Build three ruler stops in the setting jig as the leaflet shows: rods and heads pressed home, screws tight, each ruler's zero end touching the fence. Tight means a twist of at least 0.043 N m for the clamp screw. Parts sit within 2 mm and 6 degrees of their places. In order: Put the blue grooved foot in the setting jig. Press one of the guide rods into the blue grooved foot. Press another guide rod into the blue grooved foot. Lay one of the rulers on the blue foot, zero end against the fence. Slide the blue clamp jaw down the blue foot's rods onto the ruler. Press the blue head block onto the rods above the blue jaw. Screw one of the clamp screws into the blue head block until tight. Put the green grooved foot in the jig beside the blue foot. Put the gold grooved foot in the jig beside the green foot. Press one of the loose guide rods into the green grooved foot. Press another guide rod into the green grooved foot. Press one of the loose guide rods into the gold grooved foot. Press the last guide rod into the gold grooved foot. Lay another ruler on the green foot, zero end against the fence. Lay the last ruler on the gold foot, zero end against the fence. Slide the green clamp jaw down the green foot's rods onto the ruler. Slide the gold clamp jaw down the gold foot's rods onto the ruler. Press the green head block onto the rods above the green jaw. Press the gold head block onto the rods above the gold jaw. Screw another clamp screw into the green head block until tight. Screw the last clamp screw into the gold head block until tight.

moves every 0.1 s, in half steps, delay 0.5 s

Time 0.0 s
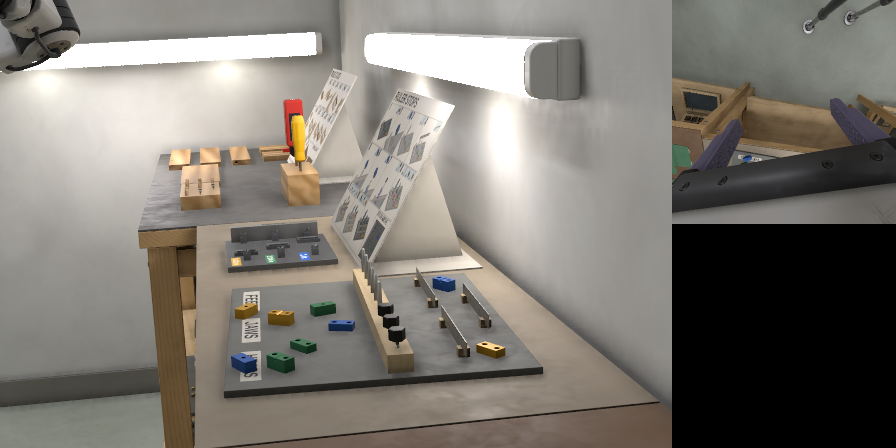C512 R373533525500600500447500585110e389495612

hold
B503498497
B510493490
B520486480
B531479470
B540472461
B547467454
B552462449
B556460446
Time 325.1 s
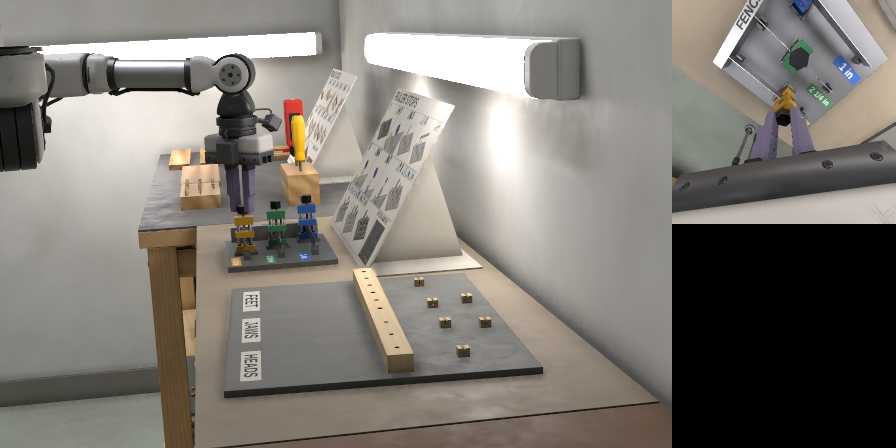C512 R453578656499600500584501446017e364516652

R500500500499612502500
R500500500499612502500
R500500500500612500500
R500500500500612500500
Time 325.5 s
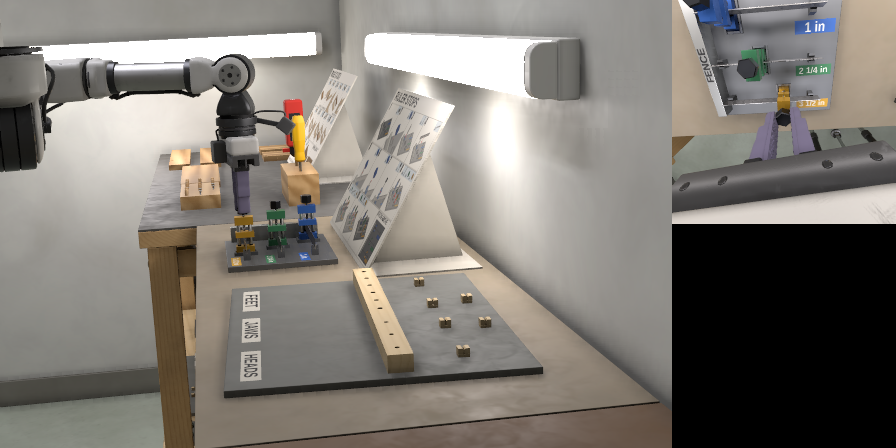C512 R453578656499600501521501402017e363519652

R500500500500612500500
R500500500499612502500
R500500500499612502500e506516502
R501500498499612502500
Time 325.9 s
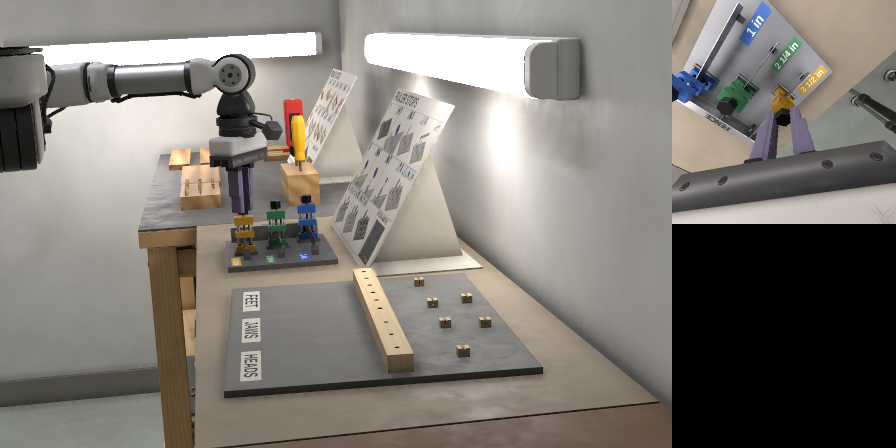C512 R453578656499600500446500416017e364521652

R501500498500612500500
R500500500500612500500
R500500500500606500500
R500500500500584500500
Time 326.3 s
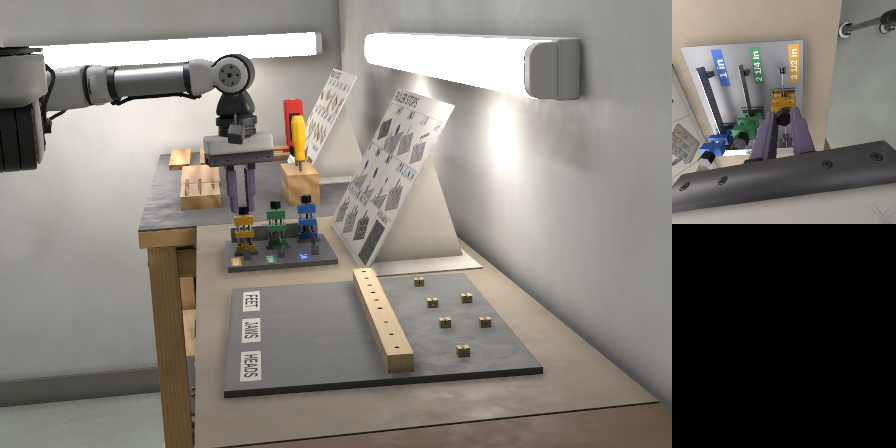C512 R453578656499600500402499478017e363523653

R500500500500558500500
R500500500500530500500
hold
hold
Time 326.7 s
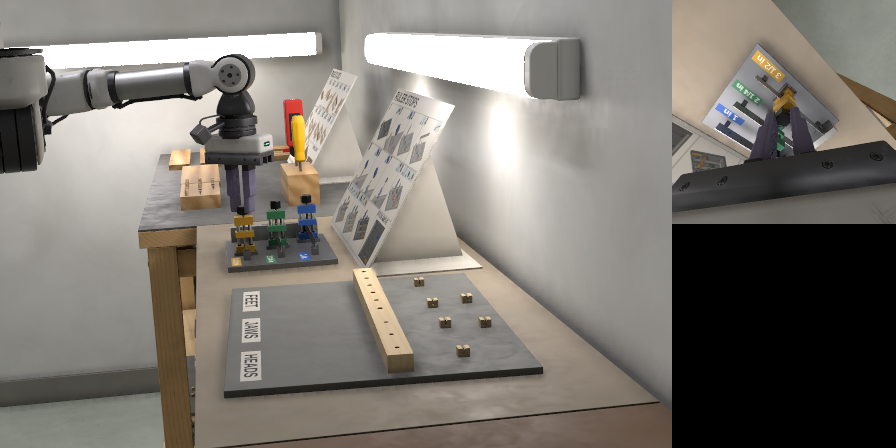C512 R453578656499600500415499553017e364525653

R500500500500500500510
R500500500500500500507
hold
hold
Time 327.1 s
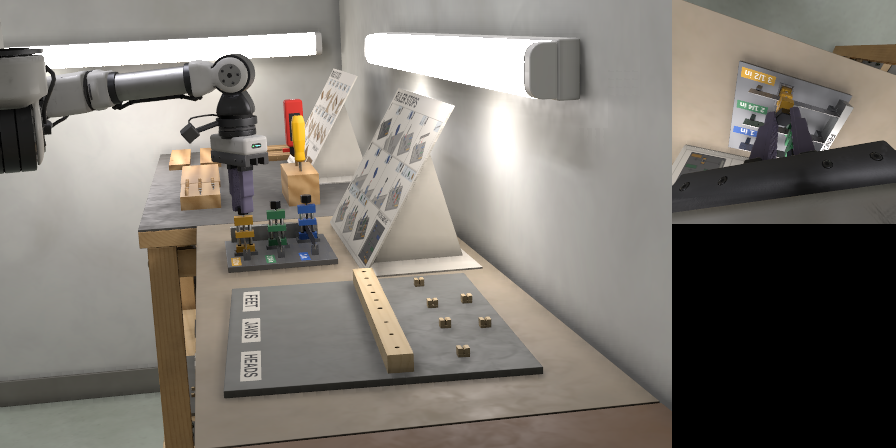C512 R453578656499600500439500579017e364526653

hold
hold
hold
hold
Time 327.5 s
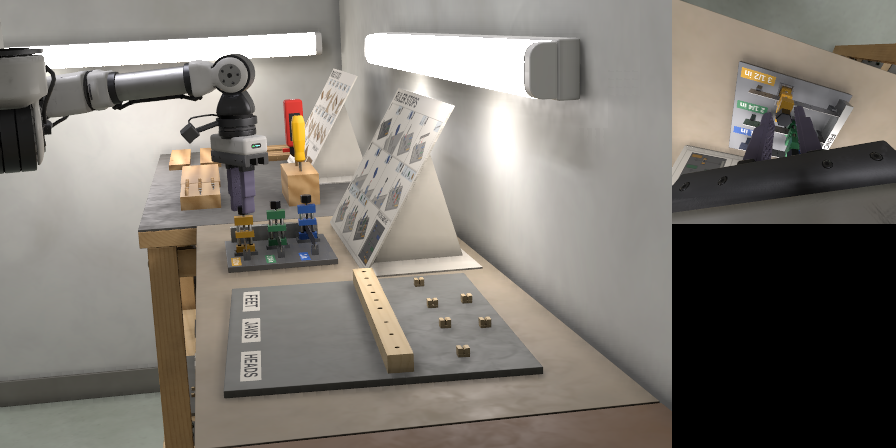C512 R453578656499600500439500579027e364526653

R500484500
R498468499
R491462498500492500500
R480466497500484500500
R464468495500474500500
R452468491500468500540
R447468490500464500540
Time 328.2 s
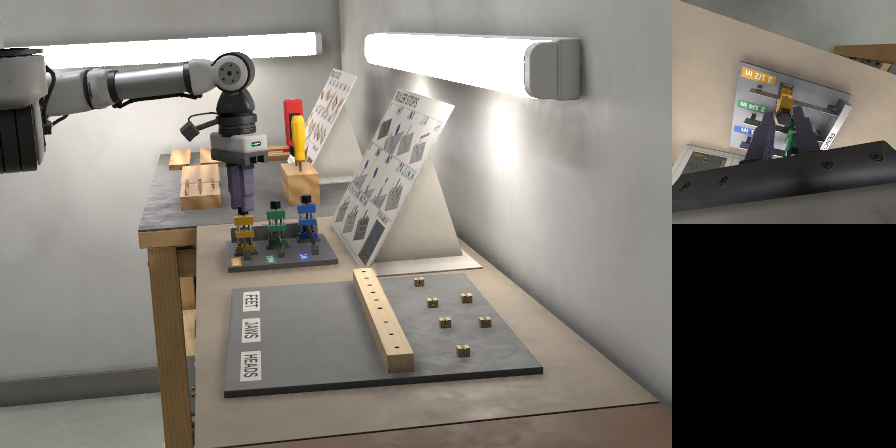C512 R453576656500600500439499579024e364525653

R446470489500466500540
R446472489498466499540
R446474489498466499540
R452476491499468502540
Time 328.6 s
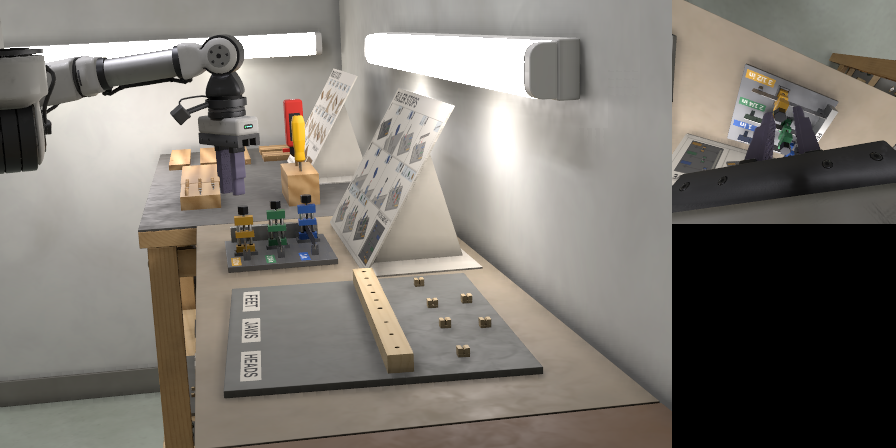C512 R448569655500600500429499570024e360521652

R460480493499476502535
R478488496500486500500
hold
hold
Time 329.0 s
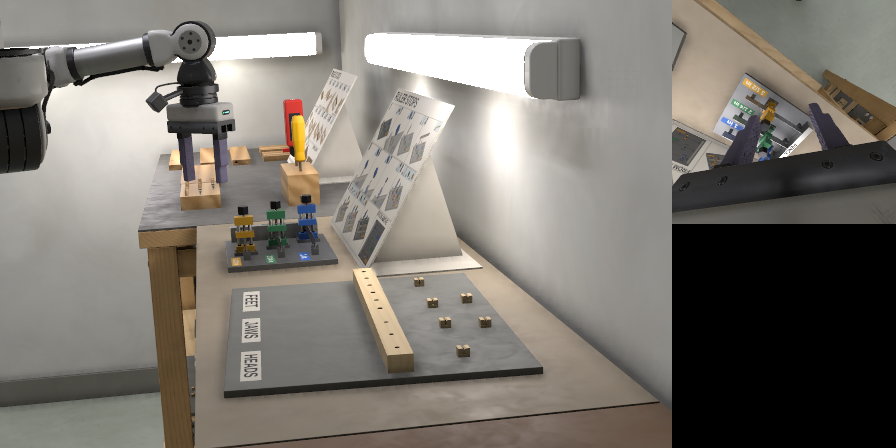C512 R437563653500600500414500551068e349518647

hold
hold
hold
hold
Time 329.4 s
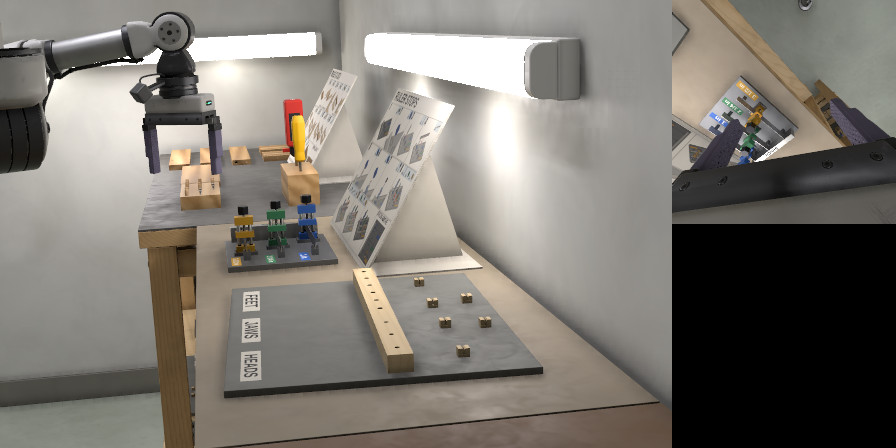C512 R430559652500600500407500538110e342516643

hold
hold
hold
hold
